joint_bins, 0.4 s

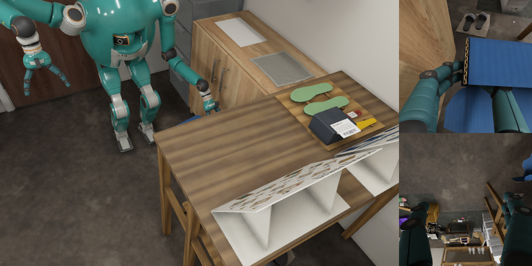R joints 84 128 -47 121 115 -77 -64, 401 -429 933, 18 0 -98, 2 100 0, 126, tips 0 -75 146, 12 74 147, -12 74 147. L joints 23 3 21 92 10 -42 79, 498 355 459, 68 9 -73, 13 -99 -1, 3, tips 0 10 145, 12 -10 146, -12 -11 146. Torso joints 329. Base. Camera 1456 -406 1716, -55 37 -74, 49 87 7

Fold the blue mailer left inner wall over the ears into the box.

113 118 131 125 123 128 131 255 128 128 128 128 128 128 128 128 128 123 123 132 120 129 130 119 0 128 128 128 128 128 128 128 128 128 158 128 128 128
